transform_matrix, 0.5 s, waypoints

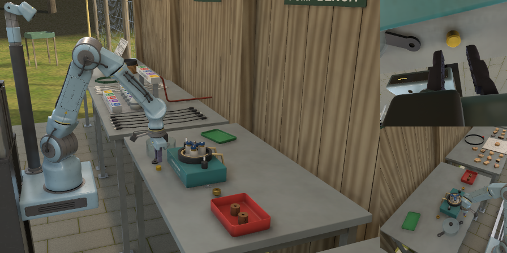R 430 -123 53, 0 0 -100, 1 -100 0, 29. Base. Camera 103 -1548 671, 30 90 -32, 95 -32 -1
matrix: 1.000 0.014 0.000 0.430 0.014 -1.000 -0.002 -0.123 -0.001 0.002 -1.000 0.053; gripper: 0.029
base: 0.000 0.000 0.000

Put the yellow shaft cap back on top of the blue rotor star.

matrix: 1.000 0.009 -0.003 0.429 0.009 -1.000 -0.003 -0.126 -0.003 0.003 -1.000 0.018
